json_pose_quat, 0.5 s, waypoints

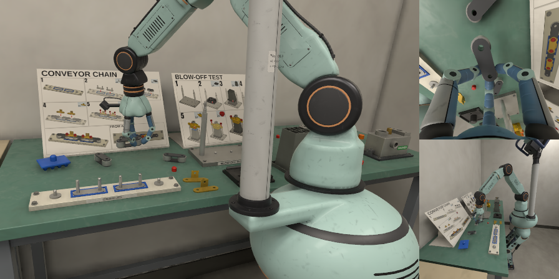R 423 316 82, 9 -9 -99, 66 -74 13, 21, tips 0 -19 146, 19 10 146, -14 8 146. Base. Camera -490 492 394, 86 -40 -31, -40 -91 7
{"arm": {"position": [0.423, 0.316, 0.082], "rotation": [0.059, 0.933, 0.354, 0.026], "gripper": 0.021, "thumb": [0.000, -0.019, 0.146], "index": [0.019, 0.010, 0.146], "middle": [-0.014, 0.008, 0.146]}, "base": [0.000, 0.000, 0.000]}

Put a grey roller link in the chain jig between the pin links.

{"arm": {"position": [0.306, 0.376, 0.096], "rotation": [0.033, 0.915, 0.401, 0.022], "gripper": 0.006, "thumb": [0.000, 0.004, 0.133], "index": [-0.010, -0.007, 0.127], "middle": [0.011, -0.007, 0.127]}}
